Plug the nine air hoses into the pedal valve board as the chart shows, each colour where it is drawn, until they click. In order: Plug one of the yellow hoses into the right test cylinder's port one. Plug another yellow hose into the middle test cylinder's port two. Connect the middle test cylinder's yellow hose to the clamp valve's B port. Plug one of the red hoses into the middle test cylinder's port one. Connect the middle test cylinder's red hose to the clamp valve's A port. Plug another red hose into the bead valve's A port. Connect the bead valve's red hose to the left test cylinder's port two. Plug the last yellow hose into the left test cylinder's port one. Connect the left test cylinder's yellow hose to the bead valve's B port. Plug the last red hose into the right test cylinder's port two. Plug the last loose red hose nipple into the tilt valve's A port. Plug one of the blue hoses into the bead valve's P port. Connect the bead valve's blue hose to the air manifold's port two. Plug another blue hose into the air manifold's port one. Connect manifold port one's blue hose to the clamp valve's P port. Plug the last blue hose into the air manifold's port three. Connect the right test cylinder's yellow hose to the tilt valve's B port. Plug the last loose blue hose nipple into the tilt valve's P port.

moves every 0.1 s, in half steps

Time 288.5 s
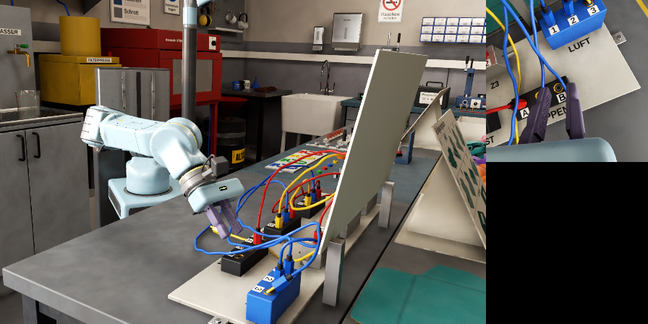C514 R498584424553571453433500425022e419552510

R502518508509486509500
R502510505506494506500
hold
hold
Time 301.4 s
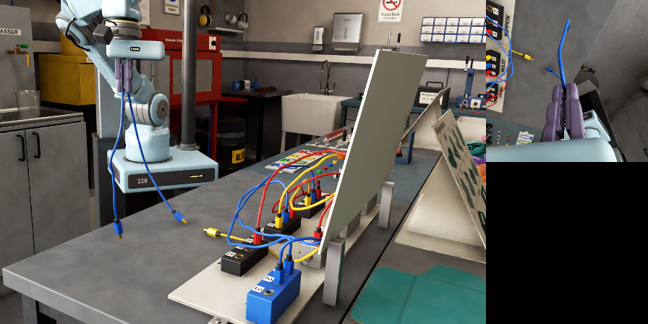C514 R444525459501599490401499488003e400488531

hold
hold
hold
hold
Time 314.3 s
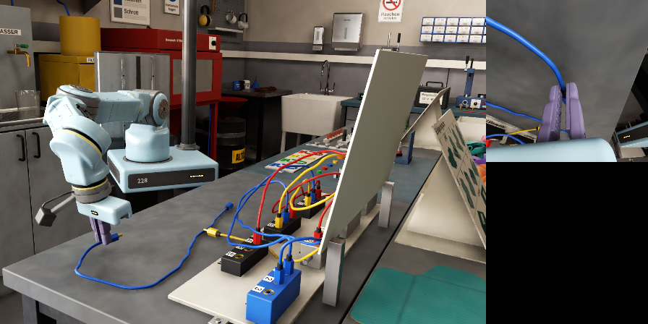C514 R437594442509598515415500552007e402540509

R507426495476486514500
R514428492474484515500e487448516
R520440488472484514500
R526448485470484513500
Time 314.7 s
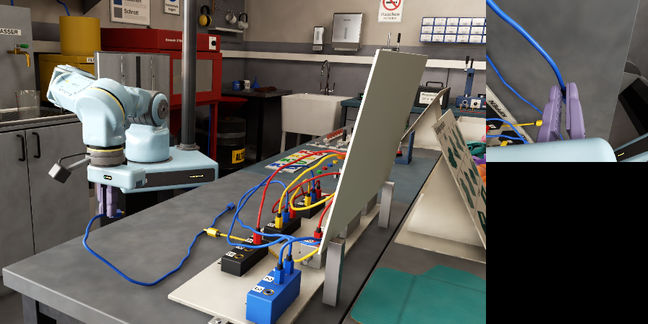C514 R439581440498600498410500543007e399529512

R534454484470484513500
R538460480469484511500
R539460478469484511500
R539460478469486511500
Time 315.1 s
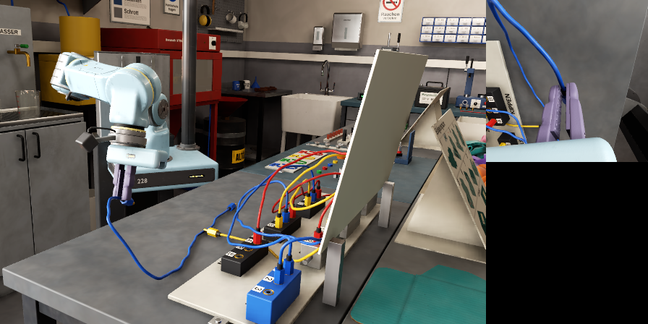C514 R448571436491596472405500531007e401522513

R538462475467486510500e513484500
R538464473467486510500e508494502
R538464473466486509500
R541462475467486507500
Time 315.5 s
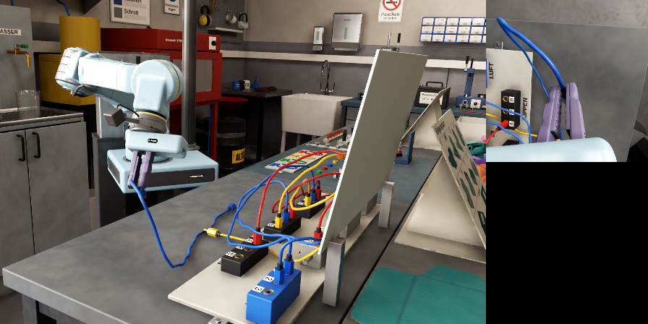C514 R457563430489585448402499521007e404519513

R542462473467488507500
R543464471466488504500
R546468470466486504500
R547470471466486504500e519506494
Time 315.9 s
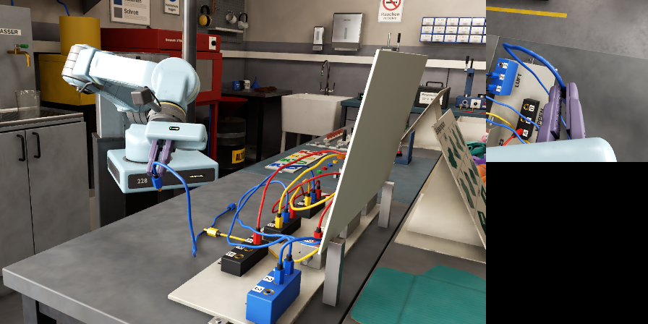C514 R466555423492569428401500511007e408517513

R548474469466488504500e520514493
R548480469467488502500e521518491
R549482468465488502500
R549484465463490501500
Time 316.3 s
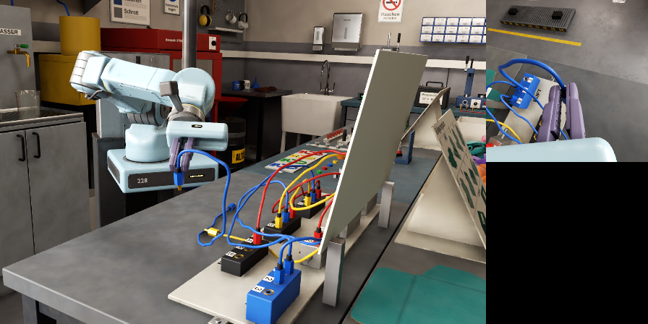C514 R477550416498548413400500503007e413520511

R546486461463490501500
R548488458464490499500
R549488456464490499500
R556488451464488499500
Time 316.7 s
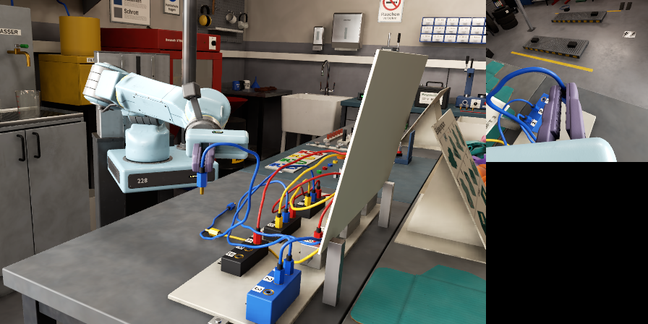C514 R488547407505524403400500495007e422527509

R560488448467484498500
R568492450472478496500
R573496453477474497500
R569500460484470496500
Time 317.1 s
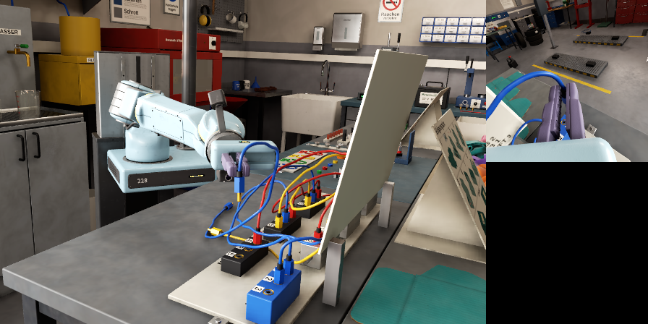C514 R503546397521505402402500479007e437536508

R561504467490468497500
R545504476494472499500
R531504485496480500500
R515500492498490499500
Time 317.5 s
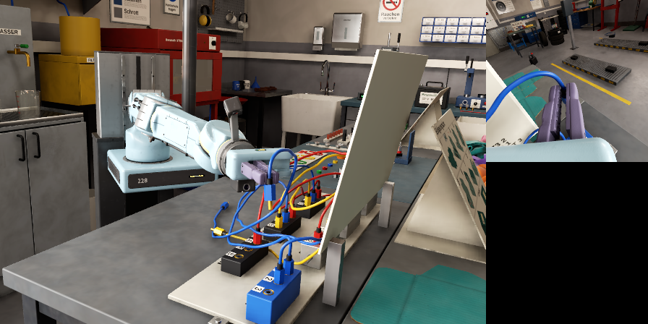C514 R512547392539501408408499461007e452544510

hold
hold
hold
hold
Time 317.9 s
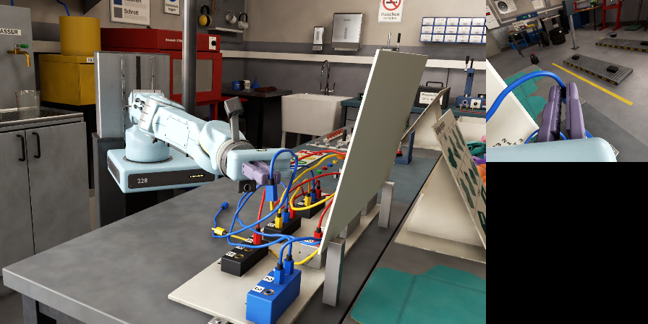C514 R512547392539501408408499461007e453545511

hold
hold
R498500499
hold
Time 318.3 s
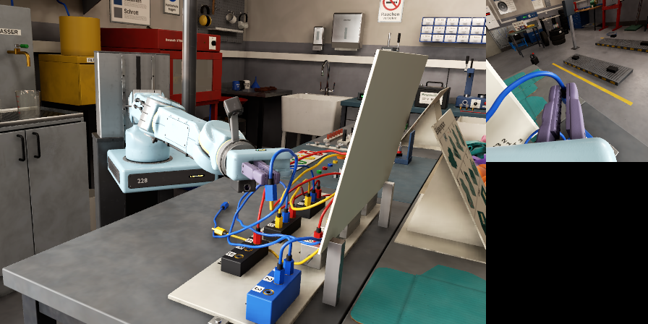C514 R512547392539501408408500461007e453545511

hold
hold
hold
hold
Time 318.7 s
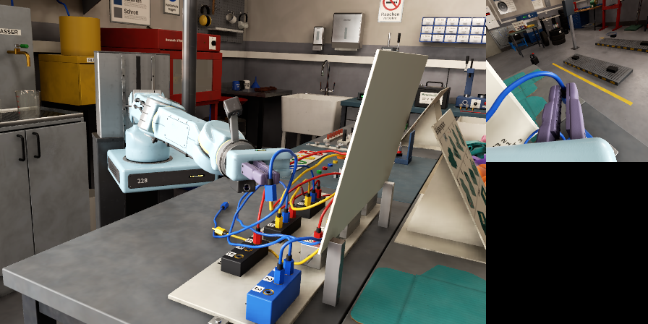C514 R512547392539501408408500461007e453545511

R500504500e503508499
R500516500e503520499
R500532500e501532498
R500544500e500544500
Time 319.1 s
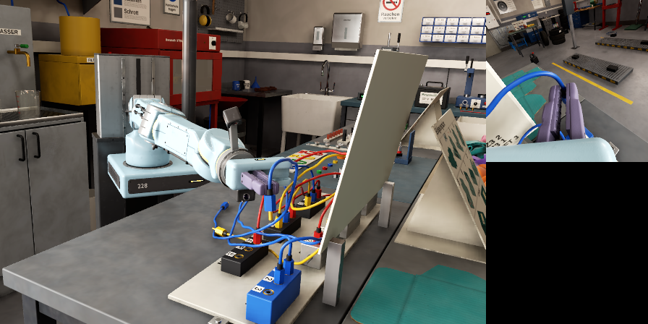C514 R512552392539501408408500461007e454549511

R500554500e500554500
R500558500e498556499
R500554500e498552499
R500544500e500544500
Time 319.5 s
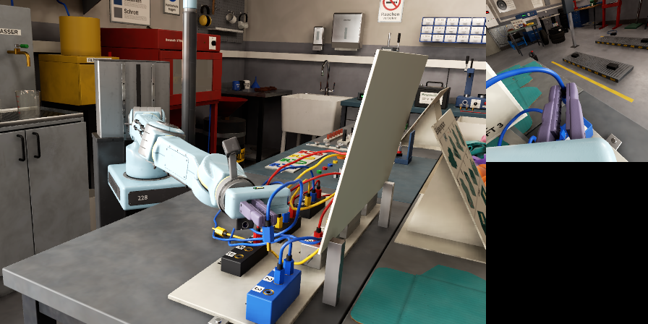C514 R512564392539501408408500461007e453560511

R500540500e500540500
R500538500e500538500
R500536500e500536500
R500536500e500536500
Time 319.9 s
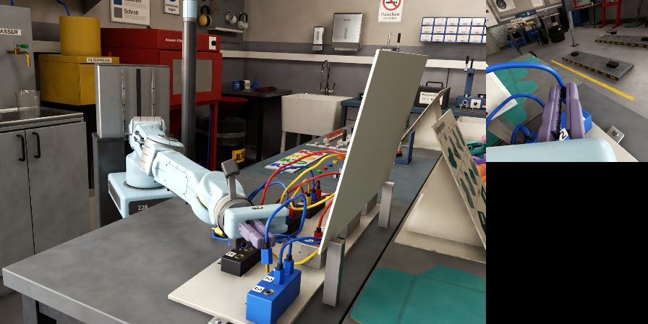C514 R512572392539501408408500461007e453569511

R500528500e502530501
R500516500e502520501
hold
hold
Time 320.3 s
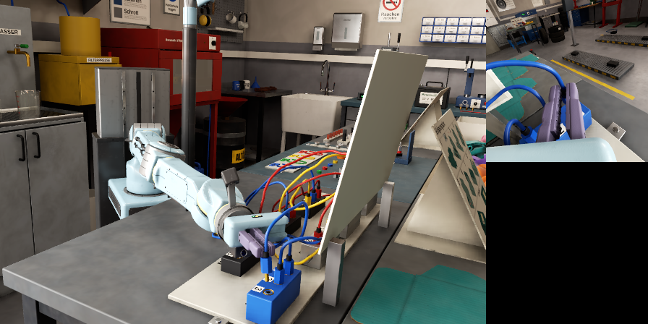C514 R512575392539501408408500461007e454573511

hold
hold
R504506497498500499500
R505512496
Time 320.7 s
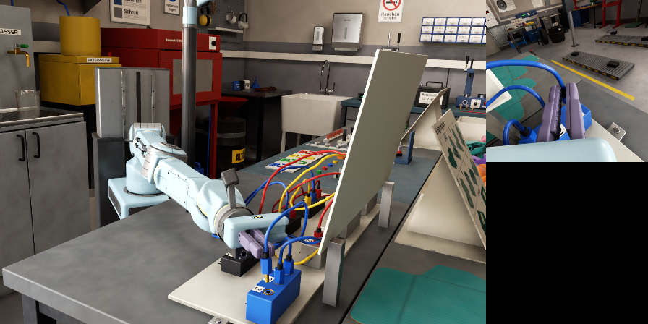C514 R513575392539501408408500461007e455574511

R506514497498500499500
R502512496e543524517
R501512498e517514507
R500510500
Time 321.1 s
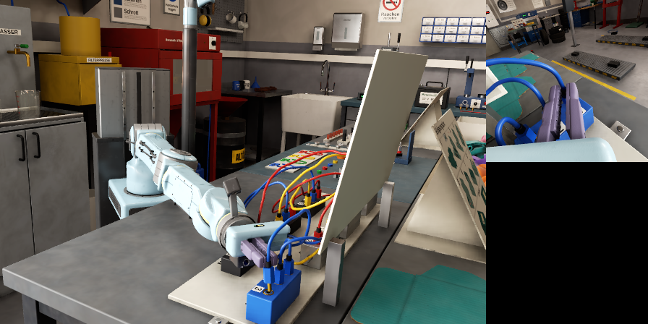C514 R513578391539500408408500461007e461578513

hold
hold
hold
hold
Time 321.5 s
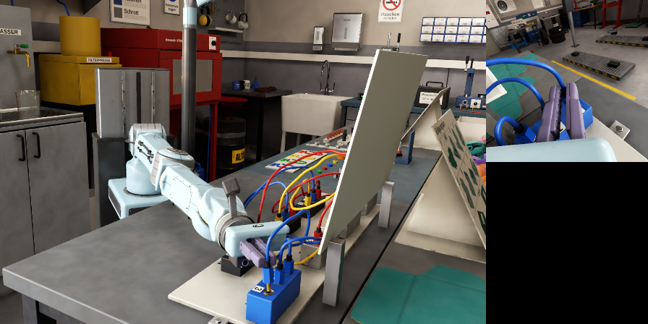C514 R513578391539500408408500461007e460578513

hold
hold
hold
hold
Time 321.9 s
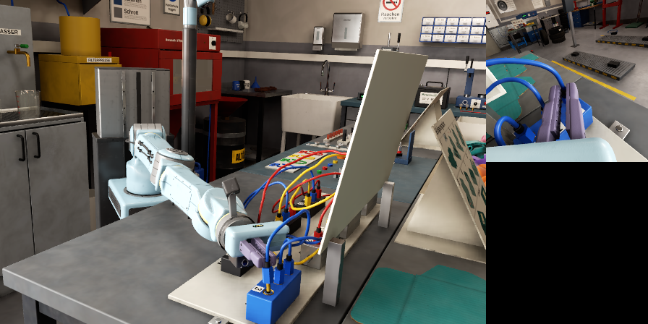C514 R513578391539500408408500461007e460578513

hold
hold
R500502500
R500504500
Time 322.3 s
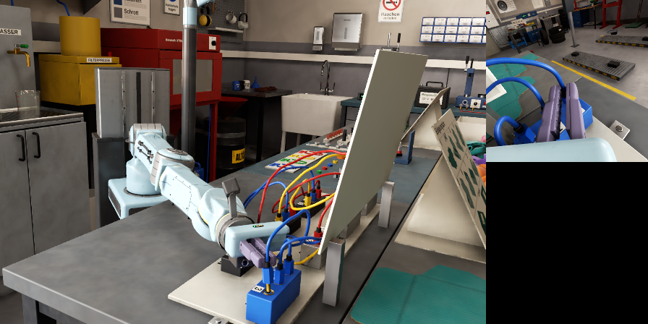C514 R513578391539500408408500461007e460578513

R500508500e525510509
R500508500e515508506
R504510502e488502496
R500510500
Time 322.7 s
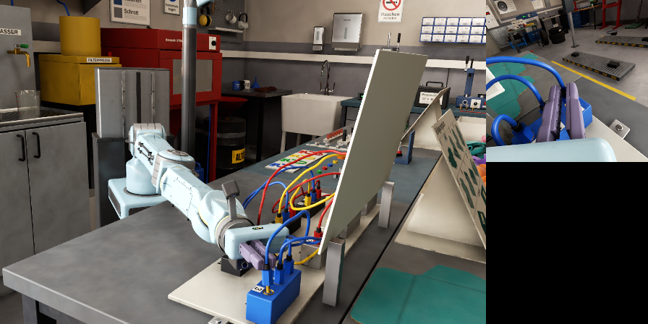C514 R513579391539499408408500461007e460579513

hold
hold
R503510499499500506500
R503510499496500512500e522508510
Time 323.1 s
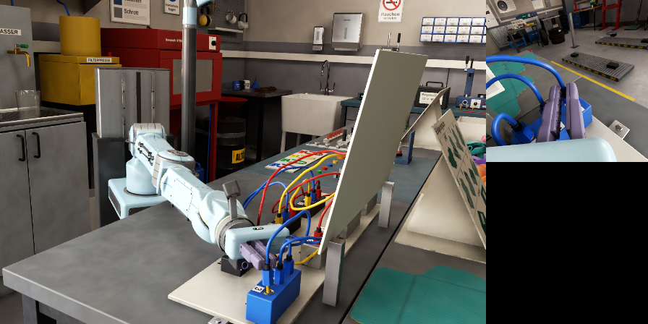C514 R513579391539499408408497461007e460579513

R503508499495500513500e510506503
R500508500497500514500e487498495
R496508498e483496493
R493508496500502504510e493500496
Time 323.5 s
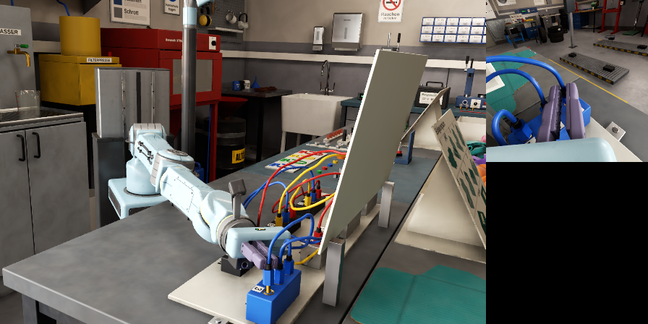C514 R514579392539499408409490461007e460579513

R489506494501504503505
R489506494502506501507
R491504495500506500500
R489504494499506502508
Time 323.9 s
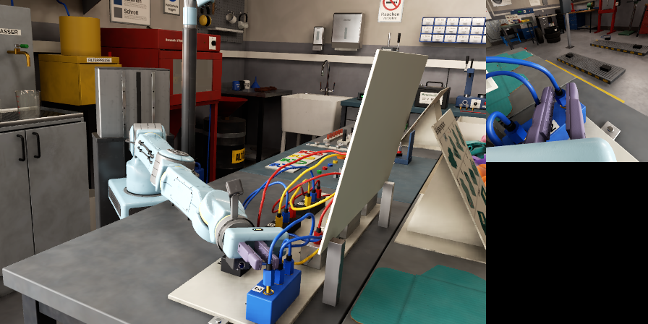C514 R512579391536499407407490464019e460578513

R491504495
R495506497e517508507
R495506497502502501500e515508506
Re505502503
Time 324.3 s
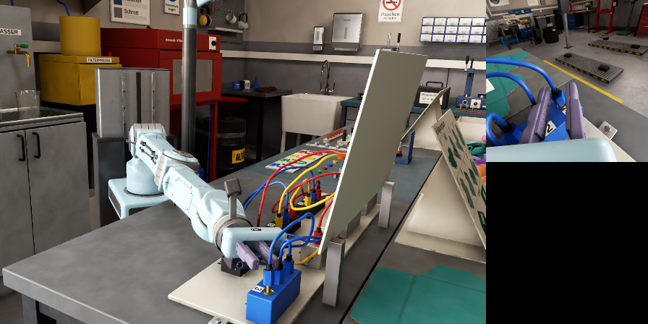C514 R511579390535500406407490465021e462579514

hold
hold
hold
R496506498499502502500e495502497
R493506496501504503503e485498494
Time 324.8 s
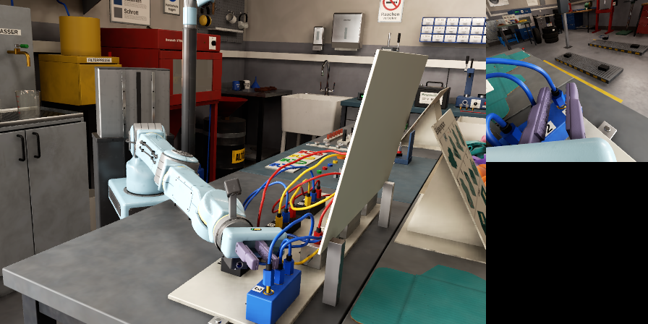C514 R511579390535499406407490466021e462579514

R489506494501506503500e488498496
R489504494502506501506e498500499
R491504495502506501500e502500501
R491504495501506503503
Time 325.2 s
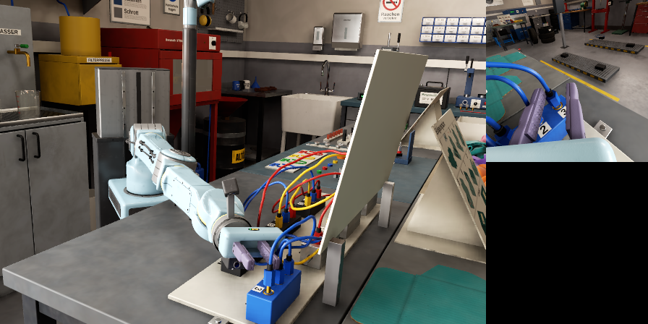C514 R509579390531500405405491469029e461578513

R488504496499506502500
R490504497499506502504
R488504496501506503500
R488504496502506501503
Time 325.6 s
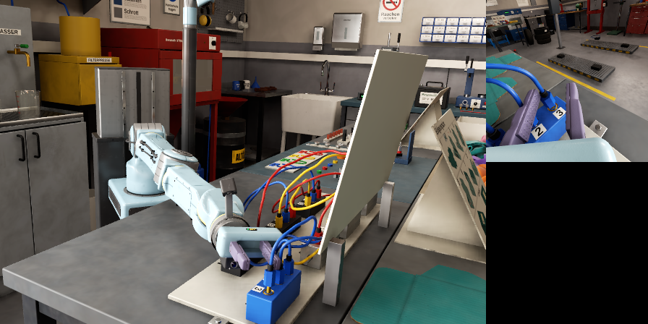C514 R507579389528500404404490472037e462578513

R488504496502506501500
R490504497501506503504
R490504497
R490504497501504503504
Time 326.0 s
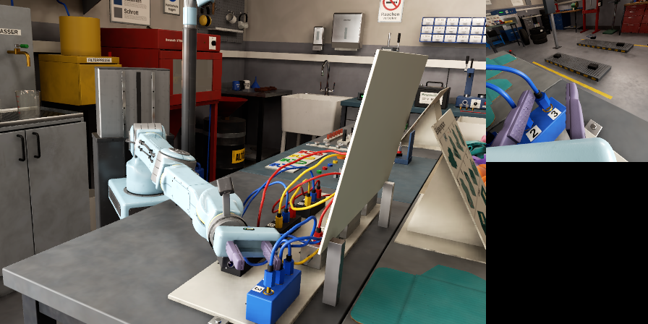C514 R505578389525501403404490476045e460578513

R490504497501504503500
R493504496501504503500
hold
R498504499
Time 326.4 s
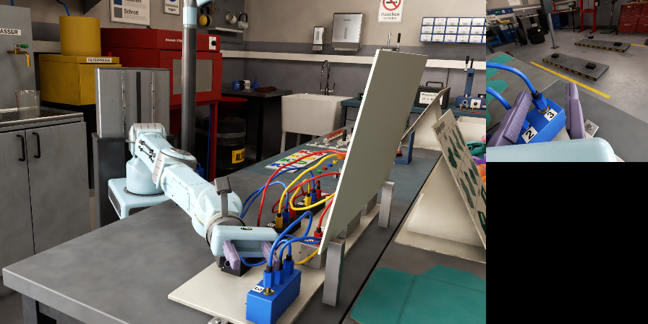C514 R504578388523501403403490477049e461578513

hold
hold
hold
hold
hold
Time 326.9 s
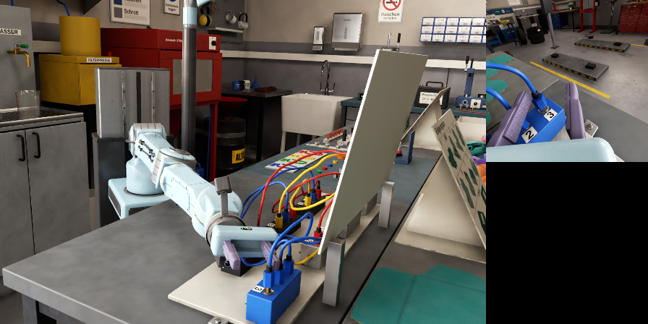C514 R504578388523501403403490477049e461578513

R496506498e517508507
R496504498500502500500e524510511
R498502499e498500499
R495502497499502502503e468492487
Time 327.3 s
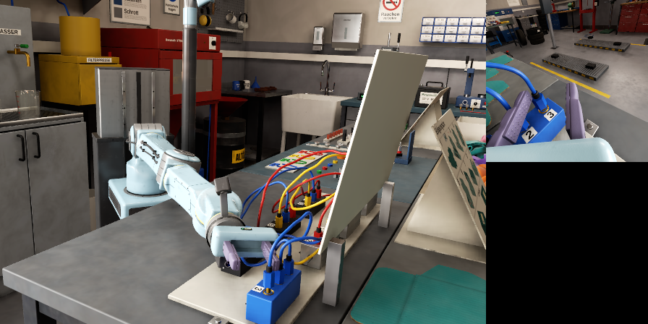C514 R504578388522501402403491478049e463578514

R490502497e470492488
R492504498501502503504e487494495
R492504498e496496498
R490504497501502503503e497500501
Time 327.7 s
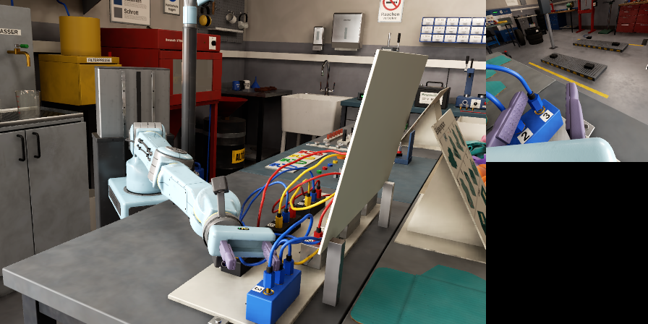C514 R502578388521501402403490479055e459577512

R491504495e504506502
R493504496500502500504e510508503
R493504496e502504501
R492502498501502503503e492496498
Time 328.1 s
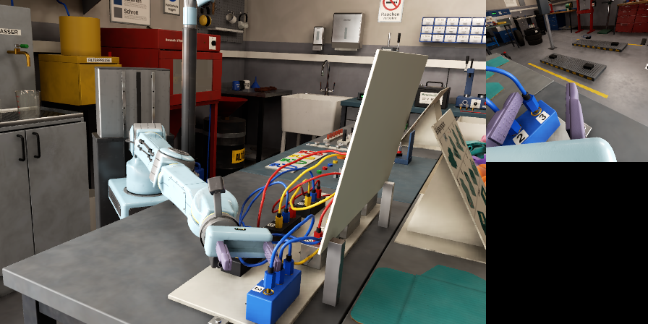C514 R501578387520501402403491480063e459577513

R488502496
R492504498501502503503
R492504498
R492504498499502502503
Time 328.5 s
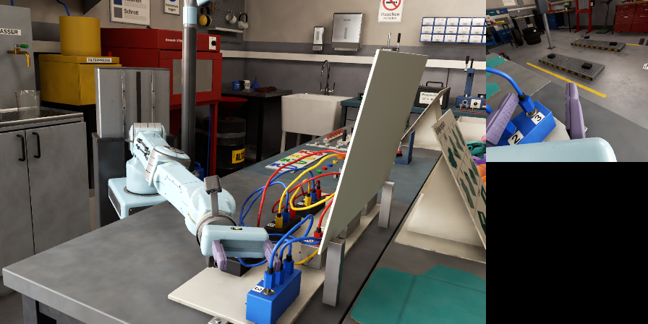C514 R499578387519502402402490481069e456576512

R494504499e494492499
hold
R498504499
hold
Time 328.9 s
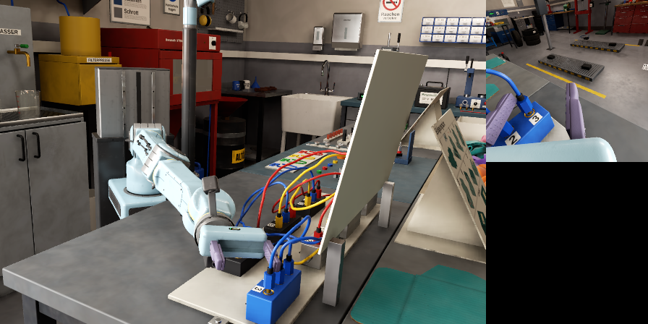C514 R498578387519501402402490481072e456575511

hold
hold
hold
R500508500
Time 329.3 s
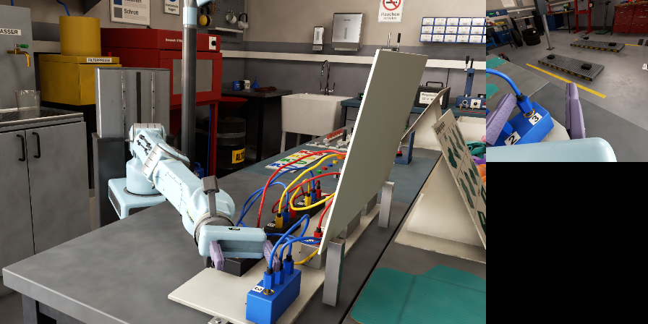C514 R498578387519501402402491481072e456575511

R500510500
R500514500
R499516497503500504500
R499516497
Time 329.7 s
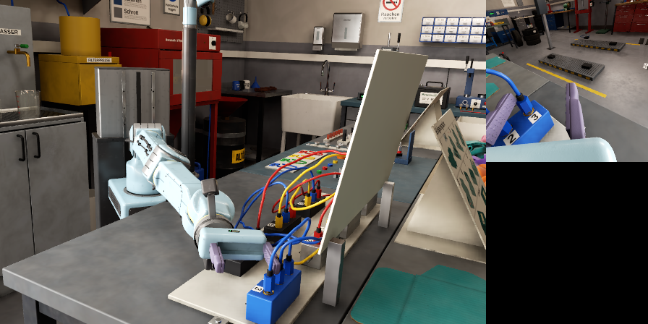C514 R498579386519502402402491481072e456576511

R500516500
R498518499
hold
hold
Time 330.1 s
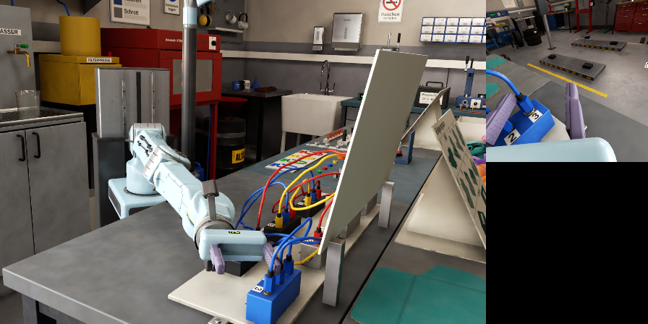C514 R498580387519501402402492481072e456577512

hold
hold
R496516498503502506500
hold
R495520497505502507500
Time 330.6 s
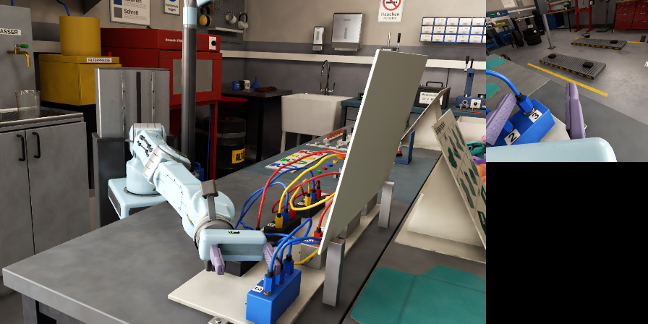C514 R498580387519502402402493481072e456577512

R495524497
R497526496505500507500
R497530496
R497530496
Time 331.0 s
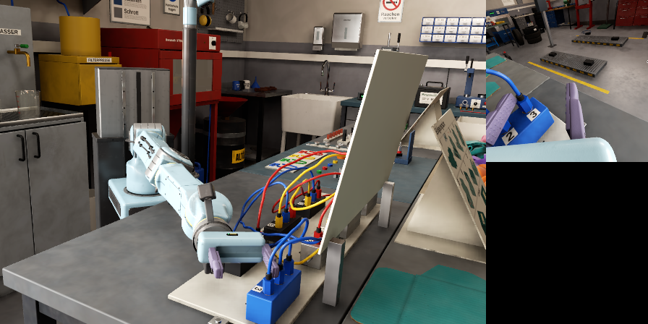C514 R498581386520504402402495480072e458578512

R499528497503502511500e508514502
hold
R499526497
hold
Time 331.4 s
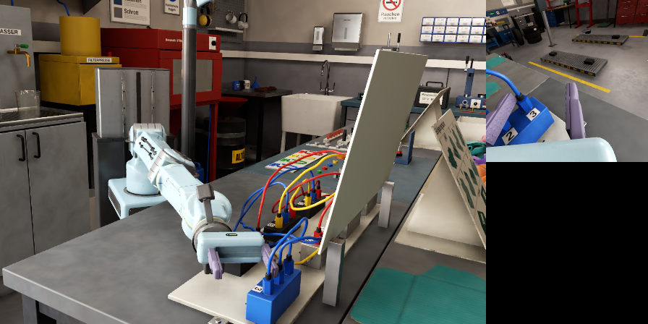C514 R498581386519505402402497480072e459579513

hold
R501520498501502512500e487496495
R501512498500502509500e477488492
R502502501501502507500e473480490
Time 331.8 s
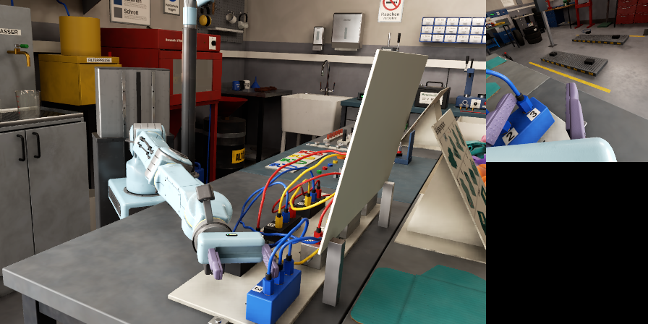C514 R498582386519505402402497480072e458578512

R501492503500502504500
R498482508
R495474513500500500500
R488474523505500496500
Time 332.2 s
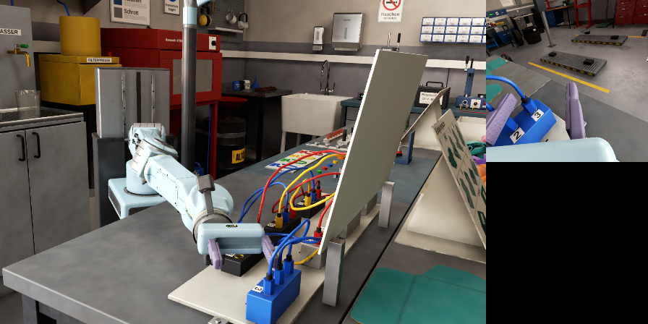C514 R497578388519505402402497481072e449571510

R481476531506500494500e421440491
R482482524
hold
hold
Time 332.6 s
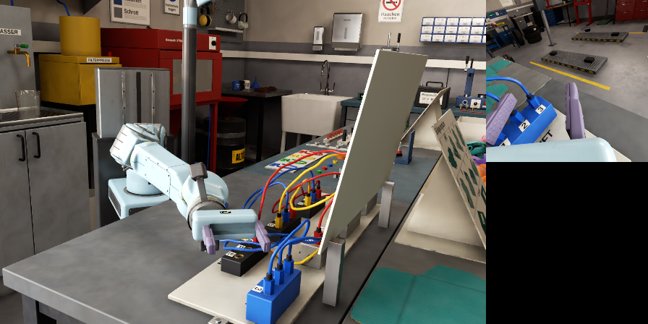C514 R495575393519506402402500481072e437563508

hold
hold
R500496500
R500482500e502482501
R500468500e502466501
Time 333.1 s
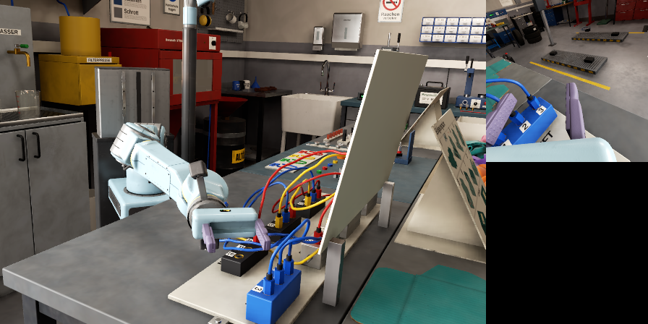C514 R495573392519507402402500481072e438561508

R500454500e502456501
R500454500e500458500
R500460500e500462500
R500464500e500462500
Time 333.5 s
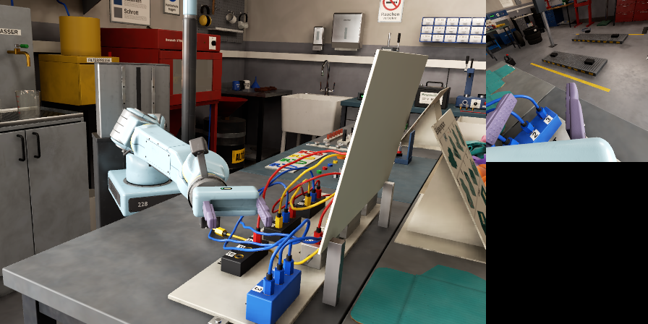C514 R495564392519507402402500481072e438552509

R500462500e500462500
R500460500e500462500
R500464500e500464500
R500462500e500462500
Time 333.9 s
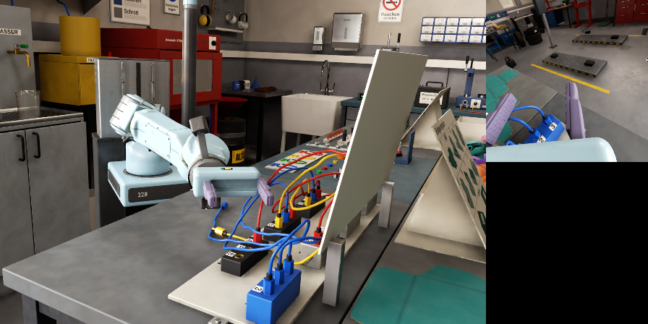C514 R495555392519507402402500481072e438544509

R500464500e500462500
R500462500e500462500
R500470500e500466500
R500482500e498476499
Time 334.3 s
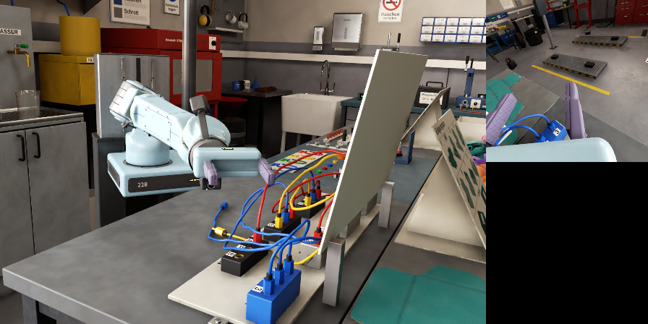C514 R495547392519506402402500481072e438536509

R500494500
hold
hold
hold
